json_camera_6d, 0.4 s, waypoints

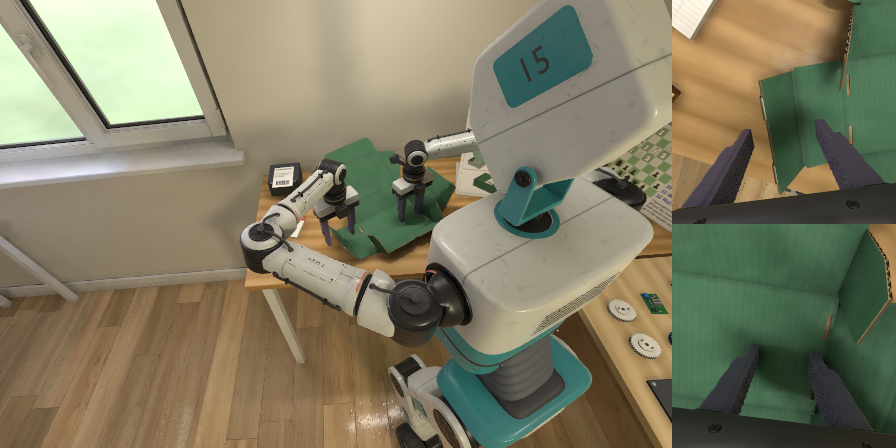R 258 -36 1184, 9 67 74, 86 -43 28, 58. L 13 37 1068, 10 67 74, 86 -43 27, 74. Base. Camera 1648, -9 -67 -74
{"right": {"position": [0.258, -0.036, 1.184], "rotation": [-0.503, -0.610, 0.613, 0.860, -0.428, 0.279], "gripper": 0.058}, "left": {"position": [0.013, 0.037, 1.068], "rotation": [-0.499, -0.611, 0.615, 0.861, -0.427, 0.275], "gripper": 0.074}, "base": [0.000, 0.000, 0.000]}

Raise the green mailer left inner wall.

{"right": {"position": [0.260, -0.026, 1.193], "rotation": [-0.503, -0.607, 0.615, 0.859, -0.428, 0.280], "gripper": 0.058}, "left": {"position": [0.023, 0.045, 1.087], "rotation": [-0.498, -0.611, 0.615, 0.862, -0.428, 0.273], "gripper": 0.034}, "base": [0.000, 0.000, 0.000]}
